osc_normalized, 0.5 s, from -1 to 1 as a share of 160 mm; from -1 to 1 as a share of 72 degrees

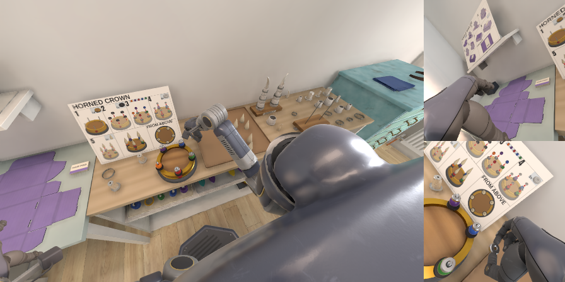R 487 -233 118, 4 0 -100, 99 12 4, 8, tips 18 31 106, 19 62 108, 6 44 64, -10 42 58, -22 41 52. L 400 329 202, 54 17 -83, -79 -24 -56, 96, tips 15 12 123, 21 -106 124, 4 -106 125, -13 -107 122, -28 -104 102. Base. Head -37 52. Camera 93 -46 634, 50 -37 -78, -60 -80 0

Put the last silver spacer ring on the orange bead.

[-0.036, 0.752, 0.048, 0.001, -0.004, 0.092, 0.93, 0.000, 0.000, 0.000, 0.000, 0.000, 0.000, 0.000, 0.000, 0.000, 0.000, 0.000, 0.000, 0.000, 0.000, 0.000, 0.000, 0.000, 0.000, 0.000, 0.000, 0.000, -1.00, 0.000, 0.000, 0.000, 0.000, 0.000, 0.000, 0.000, 0.000, 0.000, 0.000, 0.000, 0.000, 0.000, 0.000, 0.000, 0.000, 0.000, 0.000, 0.000, 0.000]
